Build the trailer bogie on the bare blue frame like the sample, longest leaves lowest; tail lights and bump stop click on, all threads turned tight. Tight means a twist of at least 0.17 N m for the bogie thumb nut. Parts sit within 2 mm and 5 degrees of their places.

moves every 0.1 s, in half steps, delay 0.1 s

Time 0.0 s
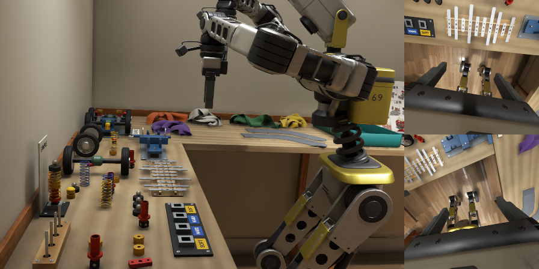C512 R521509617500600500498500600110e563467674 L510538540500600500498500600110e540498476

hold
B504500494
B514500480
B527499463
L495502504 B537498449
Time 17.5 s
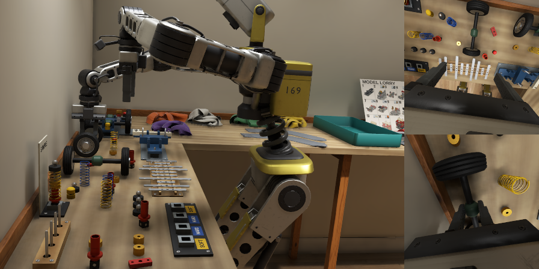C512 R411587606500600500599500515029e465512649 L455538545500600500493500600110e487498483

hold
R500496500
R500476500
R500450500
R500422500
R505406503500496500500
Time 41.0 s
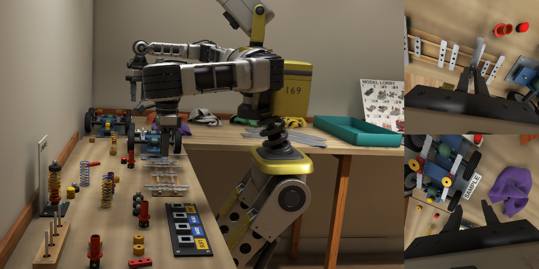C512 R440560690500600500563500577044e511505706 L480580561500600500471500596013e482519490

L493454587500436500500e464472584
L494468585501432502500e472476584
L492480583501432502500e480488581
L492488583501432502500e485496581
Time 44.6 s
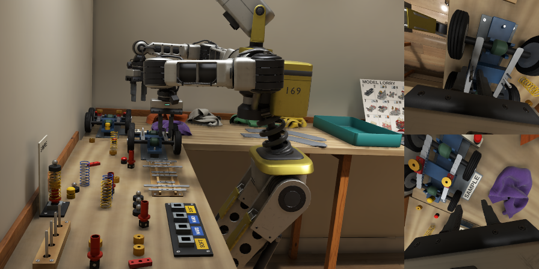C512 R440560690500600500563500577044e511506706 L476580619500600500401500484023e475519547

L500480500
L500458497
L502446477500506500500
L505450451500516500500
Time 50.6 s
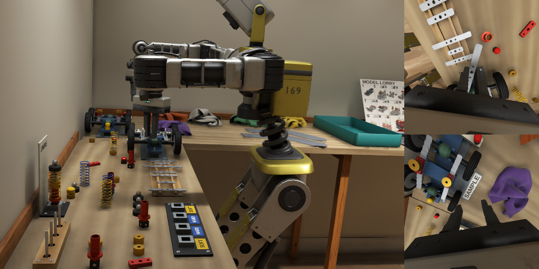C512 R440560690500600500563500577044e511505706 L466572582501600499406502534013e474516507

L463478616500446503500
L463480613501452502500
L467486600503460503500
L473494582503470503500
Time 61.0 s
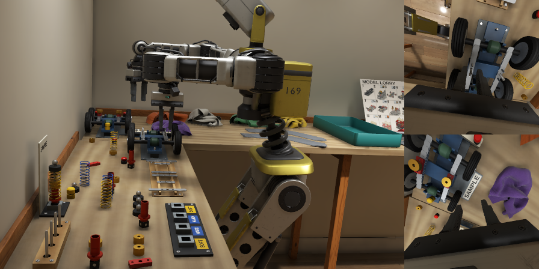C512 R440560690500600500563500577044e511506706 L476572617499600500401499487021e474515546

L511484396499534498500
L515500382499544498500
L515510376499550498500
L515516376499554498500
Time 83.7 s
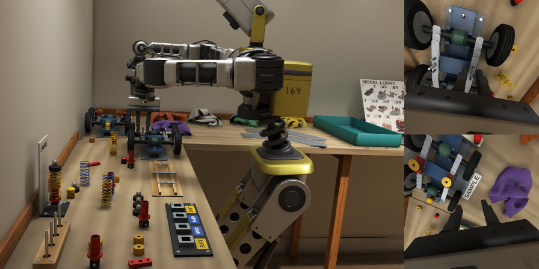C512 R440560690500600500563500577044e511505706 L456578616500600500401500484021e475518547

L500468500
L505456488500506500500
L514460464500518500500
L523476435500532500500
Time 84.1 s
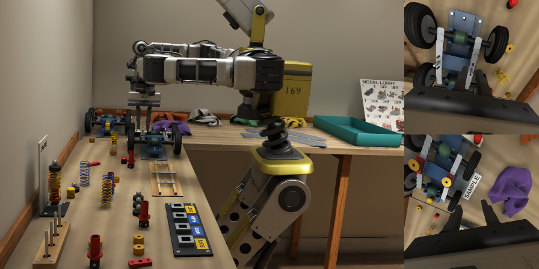C512 R440560690500600500563500577044e511505706 L457571614500600500401500488021e473514542

L532500412500550500500
L537518399500564500500
L539524395500572497500
L539522395500578497500
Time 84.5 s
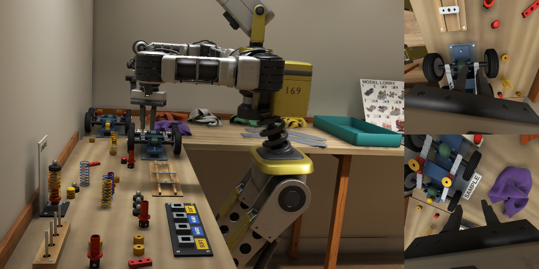C512 R440560690500600500563500578044e511505706 L463571598499600500402499521021e472514526

L539522395499582498500
L539524395499582498500
L539524395499580498500
L539522395499574498500
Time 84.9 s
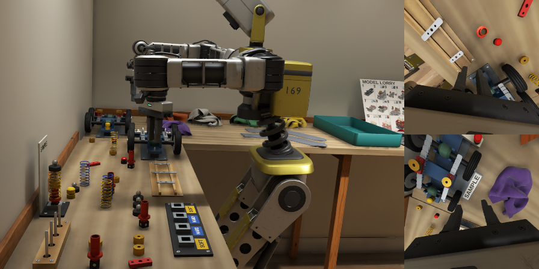C512 R440560690500600500563500578044e511505706 L471576575500600501431500572021e476516503

L539522398499566498500
L535524412499554498500
L528524428500540500500
L518526450500524500500
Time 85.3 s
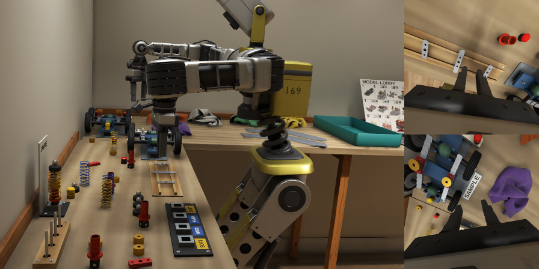C512 R440560690500600500563500578044e511505706 L480581551500600500477500597021e489518478

L509528477499510498500
L502524496e498502501
L498512501e495496504
L499502498498500501500e498498501
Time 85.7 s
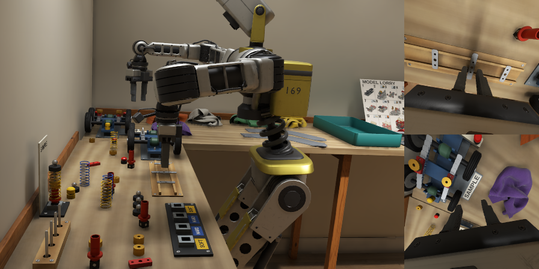C512 R440560690500600500563500577044e511505706 L482587547501600500485500599021e491519477

L500500500
L500500500500500500500
hold
L500500500
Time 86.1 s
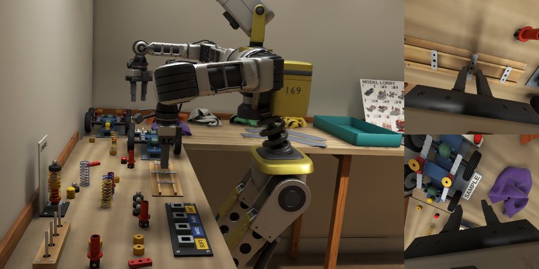C512 R440560690500600500563500577044e511505706 L482587547500600500485500599021e491519477

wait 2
L500510500
L501518502
L501522502
L500520500
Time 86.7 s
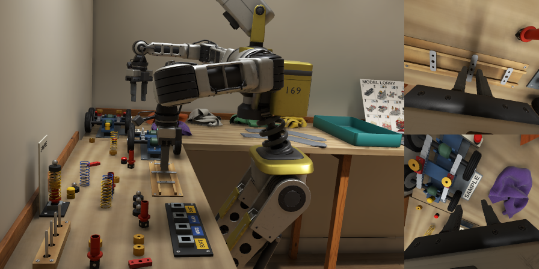C512 R440560690500600500563500578044e511505706 L482589547500600500485500599021e491521477

L500512500
L500504500
hold
hold
L500500500501498502479
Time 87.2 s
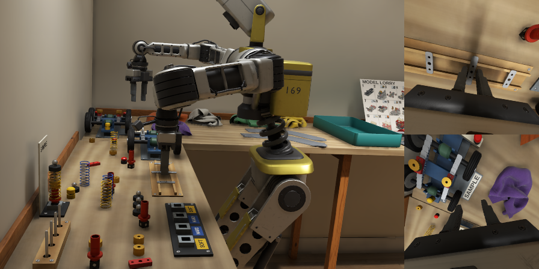C512 R440560690500600500563500577044e511505706 L482591547500600500485500599021e491522477

hold
L500500500500500500500
hold
L500488503
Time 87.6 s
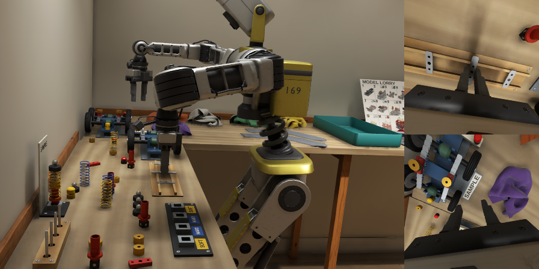C512 R440560690500600500563500577044e511505706 L482592547500600500484500599013e491522477

L498470510500496500500
L498458531500486500500
L495458562500470500500
L492458586500454500500
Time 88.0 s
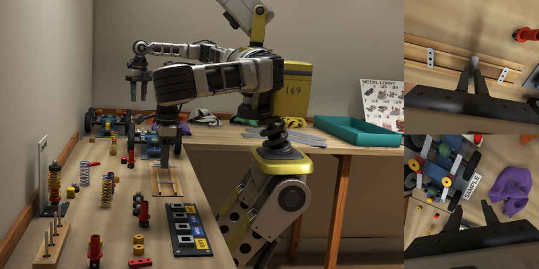C512 R440560690500600500563500577044e511505706 L481585552500600500477500597013e486519483

L491456597500444500500
L491454600500436500500
L490456596500434500500e460482592
L492460592501434502500e470478591
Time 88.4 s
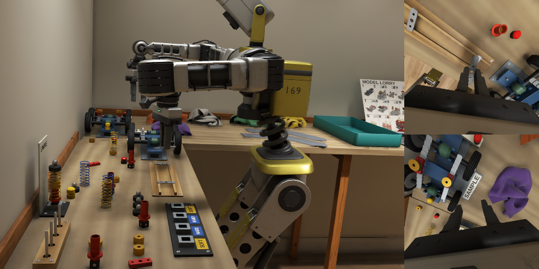C512 R440560690500600500563500577044e511505706 L480575573500600500438500578013e475516503

L493464590501432502500e478482588
L492470592501432502500e483484588
L492482592502432499500
L491488594500434500500
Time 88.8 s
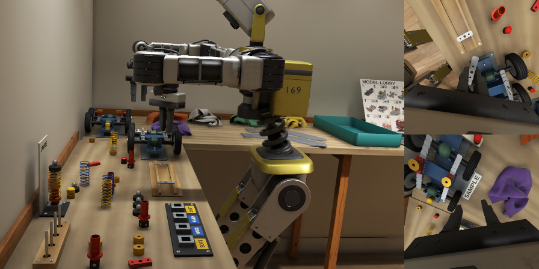C512 R440560690500600500563500578044e511505706 L478569590500600500410500544013e472514518

L491490600501436502500
L491494597501442502500
L492502586501454502500
L494512561501472502500
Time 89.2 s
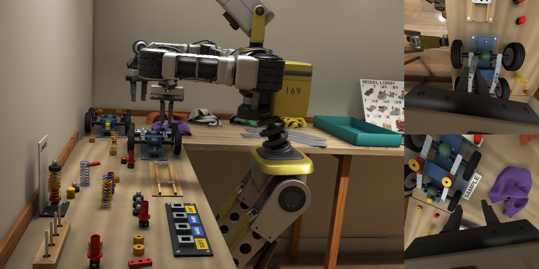C512 R440560690500600500563500577044e511506706 L476566614501600499400501494013e474512544

L496522530501488502500
L498522507
L499514498
hold
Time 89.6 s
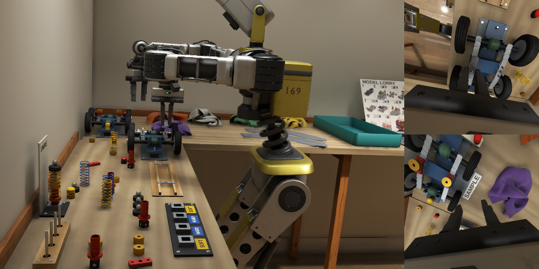C512 R440560690500600500563500578044e511506706 L476570620500600500401500485013e475514548

hold
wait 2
L500506500500498500500
L497512500
L497518500
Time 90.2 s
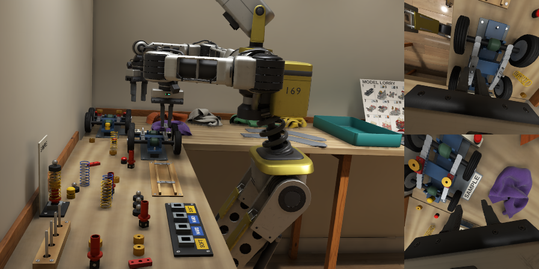C512 R440560690500600500563500578044e511506706 L476571619500600500401500484013e475514547

L500522500
L502528499
L500528500
L500518500
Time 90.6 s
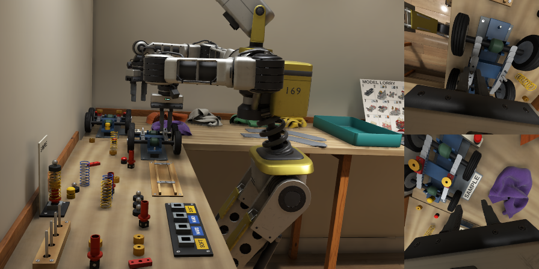C512 R440560690500600500563500577044e511506706 L476576619500600500401500484013e475517547

hold
hold
L500502500500500500510
L500502500500500500508
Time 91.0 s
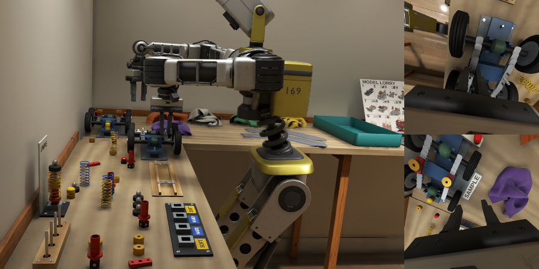C512 R440560690500600500563500577044e511506706 L475578619500600500401500484015e475518547

hold
hold
L500486500
L500464500
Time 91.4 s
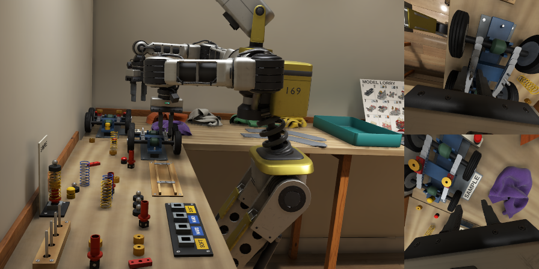C512 R440560690500600500563500577044e511506706 L475578619500600500401500484021e475518547

L503454482500506500500
L505458451500516500500
L508472417500530500500
L509488394500544500500
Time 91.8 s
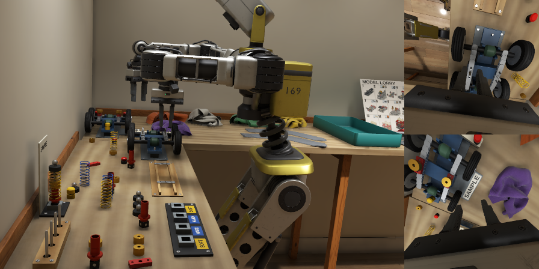C512 R440560690500600500563500578044e511506706 L476569612500600500400500492021e473514542

L513504383499552498500
L513516380499558498500
L513522380499564498500
L513524380499566498500
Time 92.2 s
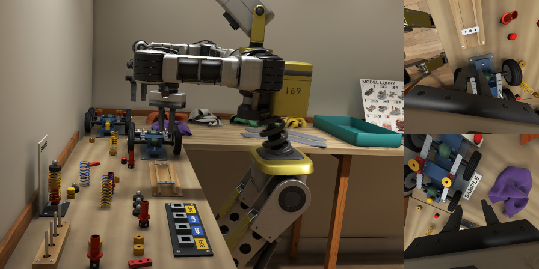C512 R440560690500600500563500578044e511506706 L479571584499600501408499538021e473514512

L513524380499568498500
L513524380499568498500
L513524380500566500500
L513524380500564500500
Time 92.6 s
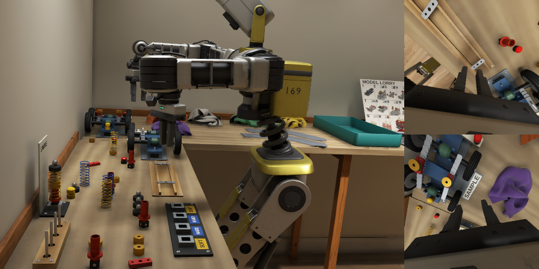C512 R440560690500600500563500578044e511506706 L481575561500600501433499574021e480515492

L513522380499560498500
L513522383497556500500
L512522395497548500500
L510524410500536500500
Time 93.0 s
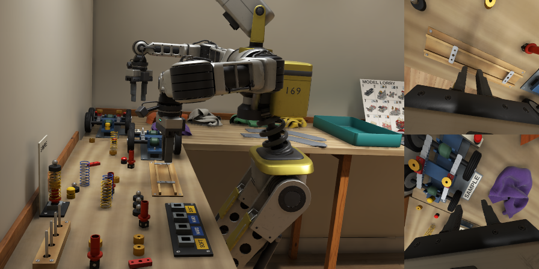C512 R440560690500600500563500578044e511506706 L484580535500600500471499596021e500516468

L506526437500522500500
L504530470
L499524493
L499514498
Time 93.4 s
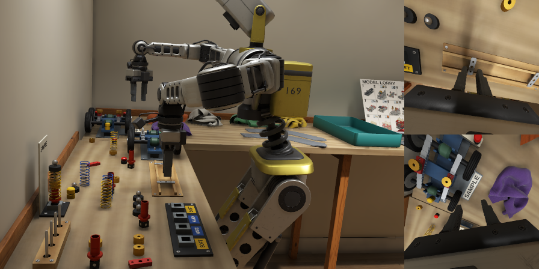C512 R440560690500600500563500577044e511506706 L486586524500600501484499599021e514518459

hold
L500500500500502500500
hold
hold
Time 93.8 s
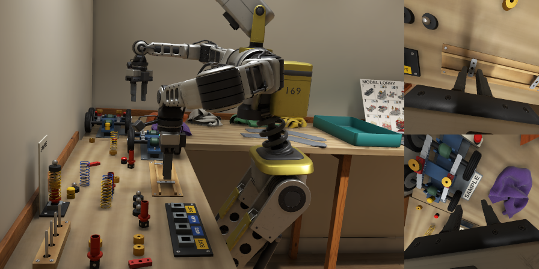C512 R440560690500600500563500577044e511506706 L485587524500600501485499599021e514518459

L498508501
L497516503497500500500e488502505
L498520501e488500505
L500518500
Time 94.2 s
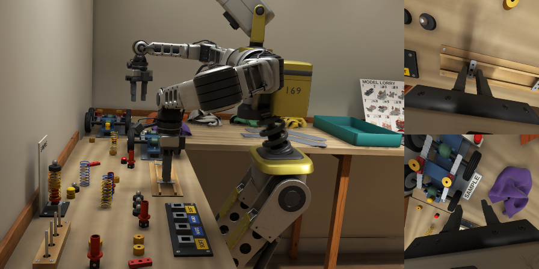C512 R440559690500600500563500578044e511505706 L485589525500600499485501599021e513519460

L500510500
hold
L500500500
hold
L500500500500500500479
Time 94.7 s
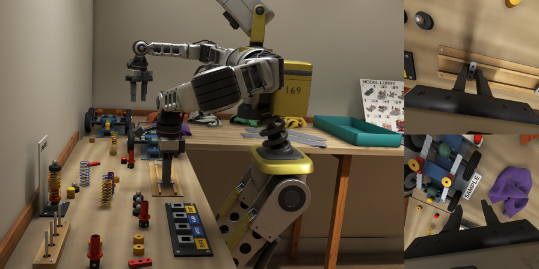C512 R440560690500600500563500578044e511505706 L485591525500600499485501599021e512519460

hold
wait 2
L500498500
L498482507500498500500
L494466521501494502500
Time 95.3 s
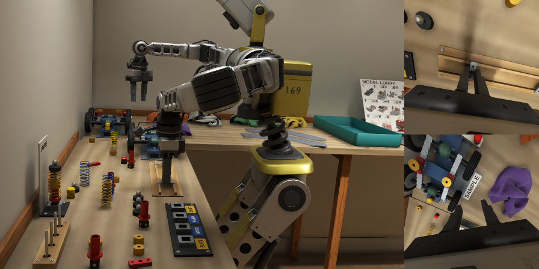C512 R440560690500600500563500577044e511505706 L485591525500600499485501599013e512519461

L483466551500482500500
L474472577500470500500
L467476597500458500500
L465476607500450500500e404496588
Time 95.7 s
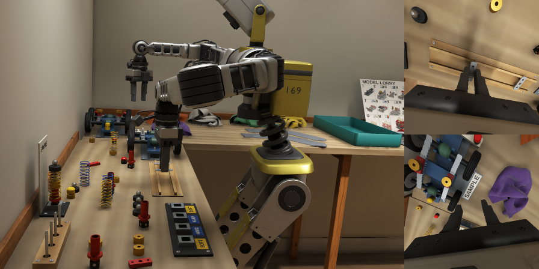C512 R440560690500600500563500577044e511505706 L482584535500600499472501596013e502518467

L465476609500444500500
L463474611501440502500
L463476611501438502500
L465476609501436502500
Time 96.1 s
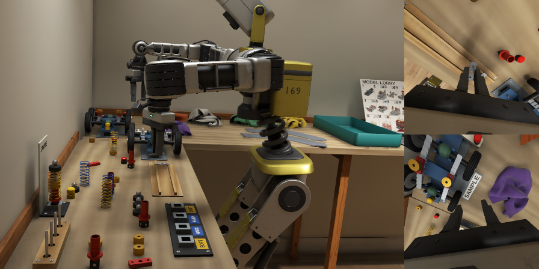C512 R440560690500600500563500577044e511505706 L474579558500600499436501577013e483518488

L465474609501434502500
L465474609501436502500
L463476611501438502500
L462476609501440502500
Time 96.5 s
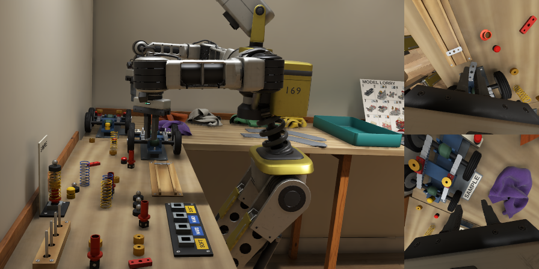C512 R440560690500600500563500577044e511505706 L466573582500600499408501538013e473517511

L463476608501446502500
L465478604501452502500
L469484590500462503500
L475494572500472503500
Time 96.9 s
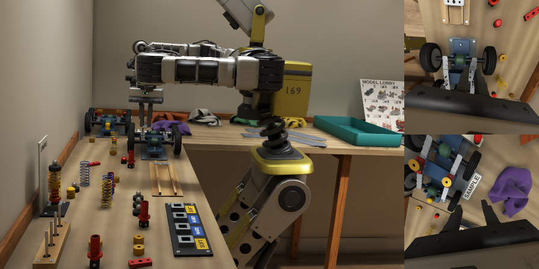C512 R440560690500600500563500577044e511505706 L458568609501600499400501494013e473514541

L484510540501484502500
L493522514
L496520501
hold
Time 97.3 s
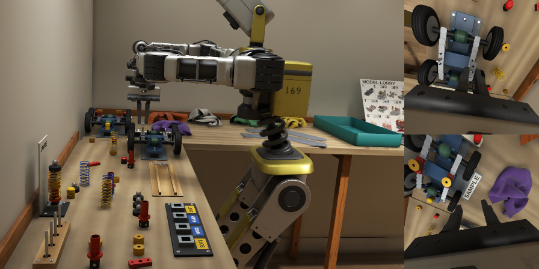C512 R440560690500600500563500578044e511505706 L455570616500600500401500484013e475515547

L500502500
hold
hold
hold
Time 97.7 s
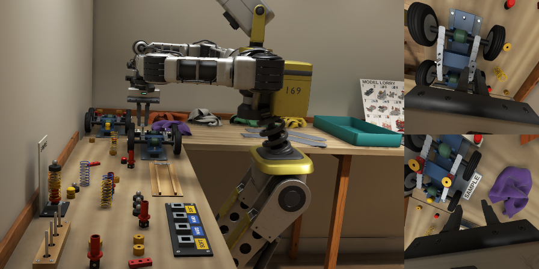C512 R440560690500600500563500578044e511505706 L455571616500600500401500484013e475516547

L503502497
L505504496
L503504497
L500506500
L500512500
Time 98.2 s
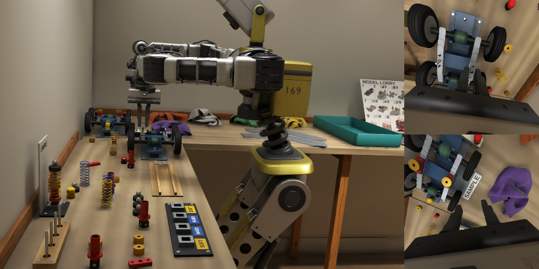C512 R440560690500600500563500578044e511505706 L456571616500600500401500484013e474516546

L500520500
L500526500
L500526500
L502516499
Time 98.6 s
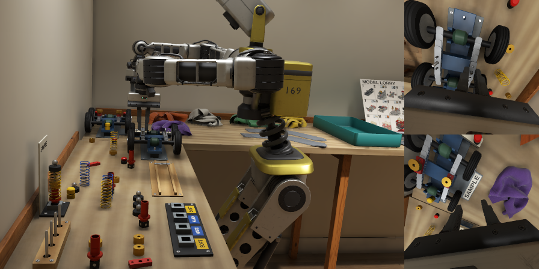C512 R440560690500600500563500577044e511505706 L456576616500600500401500484013e475519547

hold
hold
L500502500500500500510
L500500500500500500508
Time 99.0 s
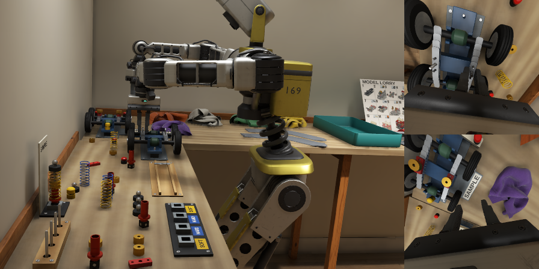C512 R440560690500600500563500577044e511505706 L456577616500600500401500484016e475519546

L500500500
hold
L500488500
L500470500
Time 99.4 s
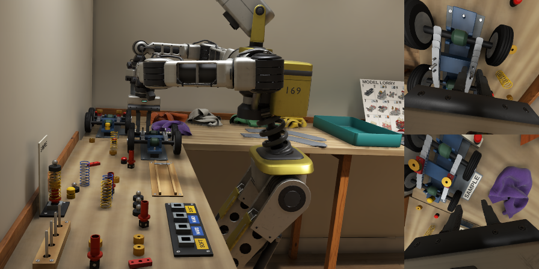C512 R440560690500600500563500577044e511505706 L456577616500600500401500484021e475519546

L507462486500510500500
L518466463500528500500
L527484440500548500500
L534504423500568500500
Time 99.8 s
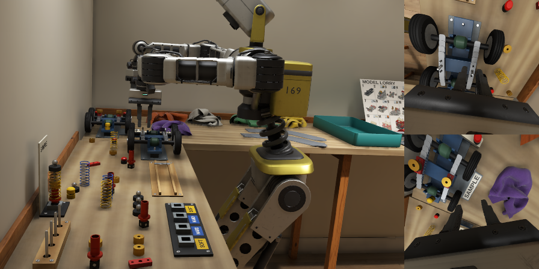C512 R440560690500600500563500578044e511505706 L458571612500600500400500494021e473515542

L539518419499580498500
L539524422499586498500
L535524425499586498500
L535524425499584498500
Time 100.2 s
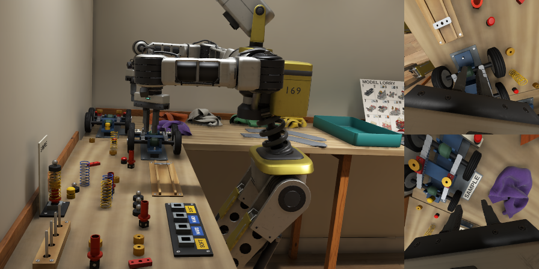C512 R440560690500600500563500578044e511505706 L466573596499600500413499549021e472516524

L537526423499584498500
L540528421499582498500
L537530426499572498500
L529532438500554500500
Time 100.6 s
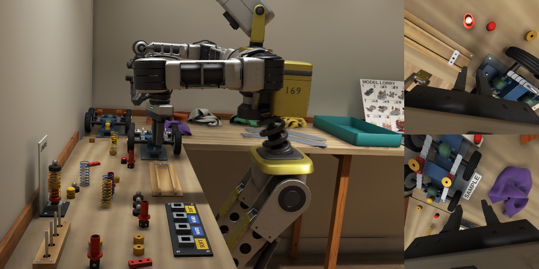C512 R440560690500600500563500578044e511505706 L475580577500600500464500593021e476519503

L520532459500532500500
L510528481499514498500
L503522495
L499512498
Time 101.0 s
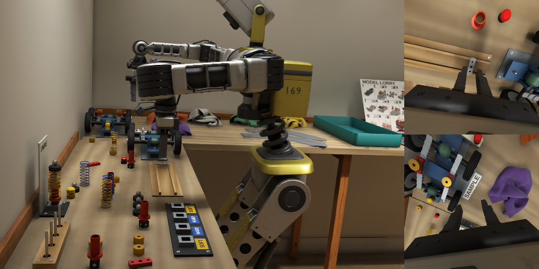C512 R440560690500600500563500577044e511505706 L478586569500600500485500599021e478521498

hold
hold
hold
hold
L500508500
